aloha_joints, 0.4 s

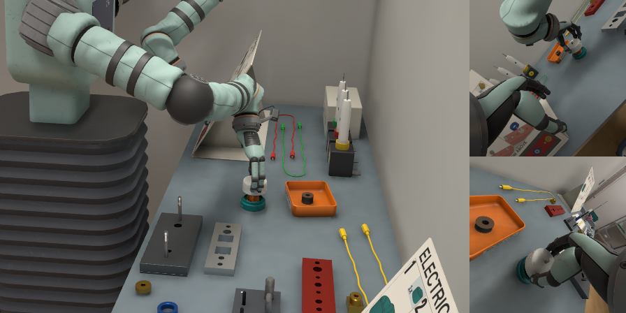R joints 68 30 -79 91 109 -145 -151, 455 -132 62, 0 0 -100, 23 -97 0, 47, tips 14 9 104, 18 69 105, 3 68 105. L joints 108 29 -118 144 65 -97 173, 292 61 135, 0 0 -100, -99 14 1, 60, tips 13 -3 105, 18 -76 106, 4 -75 105. Torso joints 291. Base. Camera 466 -1408 672, -4 92 -40, 100 6 3
[1.884, 0.508, -2.062, 2.515, 1.141, -1.688, 3.017, 0.75, 0.013, -0.003, 0.105, 0.018, -0.076, 0.106, 0.004, -0.075, 0.105, 1.186, 0.520, -1.374, 1.596, 1.910, -2.539, -2.627, 0.58, 0.014, 0.009, 0.104, 0.018, 0.069, 0.105, 0.003, 0.068, 0.105, 0.291, 0.000, 0.000, 0.000]

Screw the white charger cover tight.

[1.883, 0.509, -2.062, 2.515, 1.140, -1.688, 3.017, 0.75, 0.013, -0.003, 0.105, 0.018, -0.076, 0.106, 0.004, -0.076, 0.105, 1.058, 0.532, -1.302, 1.664, 1.633, -2.493, -2.897, 0.40, 0.015, 0.024, 0.103, 0.017, 0.059, 0.104, 0.003, 0.063, 0.104, 0.291, 0.000, 0.000, 0.000]
